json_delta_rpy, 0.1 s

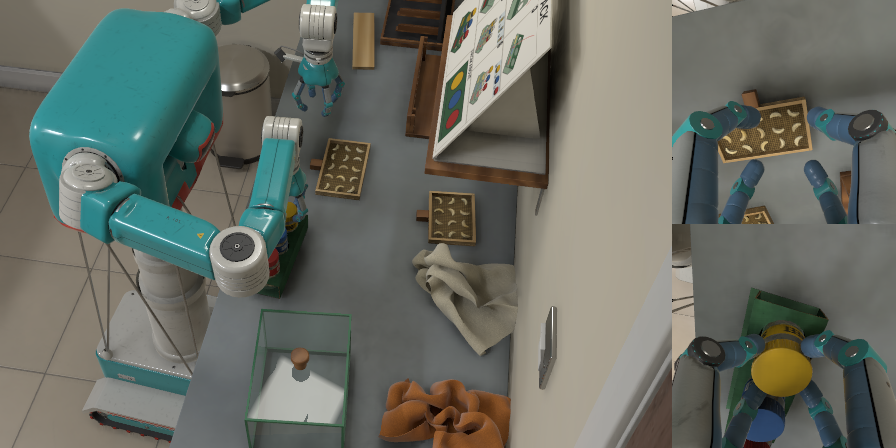R 343 -54 88, 0 0 -100, 87 -49 -1, 42, tips 0 -29 124, 27 0 123, 0 27 123, -29 0 123. L 338 215 150, -1 0 -100, -63 77 0, 52, tips 0 33 123, 33 0 123, 0 -33 123, -33 0 123. Base. Camera 731 -1151 1419, -16 62 -76, 97 25 0

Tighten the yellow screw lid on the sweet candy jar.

{"right": {"grip": 0.19, "thumb": {"thumb_x": 0.0, "thumb_y": 12.1, "thumb_z": -5.4}, "index": {"index_x": -14.2, "index_y": 0.0, "index_z": -7.7}, "middle": {"middle_x": 0.0, "middle_y": -11.2, "middle_z": -6.8}, "ring": {"ring_x": 14.6, "ring_y": 0.0, "ring_z": -7.3}}}
